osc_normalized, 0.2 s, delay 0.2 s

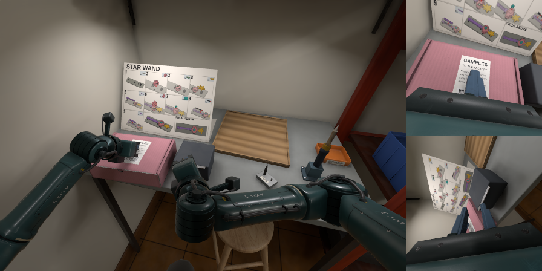R 458 -12 954, 91 0 -42, -40 -33 -86, 29. L 617 180 902, 72 -22 -66, -29 -96 0, 0. Base. Head -6 38. Camera 114 -9 1328, 78 -8 -61, -11 -99 0

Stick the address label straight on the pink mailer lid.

[0.000, 0.000, 0.000, 0.000, 0.000, 0.000, 0.47, -0.039, 0.012, 0.005, 0.000, 0.000, 0.000, 0.99, 0.000, 0.000, 0.000, 0.000, 0.000]
